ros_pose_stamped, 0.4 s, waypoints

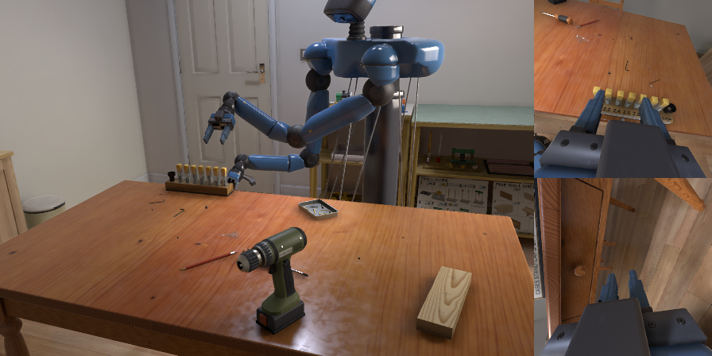R 574 -192 647, 65 55 -53, -7 -65 -76, 22. L 628 -79 948, 58 60 -55, 72 -69 0, 60. Base. Camera 1135 1563 1367, -38 -87 -32, -91 41 -3
right_pose: {position: {x: 0.5738, y: -0.1915, z: 0.6473}, orientation: {x: -0.856, y: 0.177, z: -0.301, w: 0.382}}
right_gripper: {position: 0.0216}
left_pose: {position: {x: 0.6284, y: -0.0791, z: 0.9478}, orientation: {x: -0.812, y: -0.344, z: -0.434, w: 0.185}}
left_gripper: {position: 0.0596}
base: {forward: 0.0000, left: 0.0000, turn_left: 0.000}

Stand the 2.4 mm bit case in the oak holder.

finished: true
